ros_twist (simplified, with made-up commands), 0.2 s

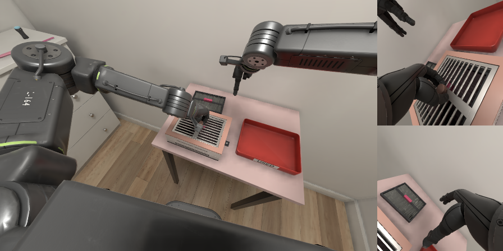R 565 -62 1007, 0 0 -100, 100 0 0, 81, tips 13 -11 103, 20 89 104, 5 90 105, -9 34 56, -18 33 50. L 449 42 883, 0 0 -100, -85 53 0, 18, tips 13 -24 105, 20 -55 106, 5 -55 106, -9 -34 56, -17 -33 50. Base. Camera 125 16 1329, 56 13 -82, 22 -98 0

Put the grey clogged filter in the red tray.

right_twist: {linear: {x: 0.000, y: 0.000, z: 0.000}, angular: {x: 0.00, y: 0.00, z: 0.00}}
right_gripper: {position: 0.081}
right_thumb: {thumb_x: 0.000, thumb_y: 0.000, thumb_z: 0.000}
right_index: {index_x: 0.000, index_y: 0.000, index_z: 0.000}
right_middle: {middle_x: 0.000, middle_y: 0.000, middle_z: 0.000}
right_ring: {ring_x: 0.000, ring_y: 0.000, ring_z: 0.000}
right_little: {little_x: 0.000, little_y: 0.000, little_z: 0.000}
left_twist: {linear: {x: 0.002, y: 0.000, z: -0.001}, angular: {x: 0.00, y: 0.00, z: 0.00}}
left_gripper: {position: 0.000}
left_thumb: {thumb_x: 0.015, thumb_y: -0.115, thumb_z: -0.060}
left_index: {index_x: -0.009, index_y: 0.051, index_z: -0.021}
left_middle: {middle_x: -0.005, middle_y: 0.049, middle_z: -0.028}
left_ring: {ring_x: 0.000, ring_y: 0.000, ring_z: -0.010}
left_little: {little_x: -0.002, little_y: 0.000, little_z: -0.010}
cmd_vel: {linear: {x: 0.000, y: 0.000}, angular: {z: 0.00}}
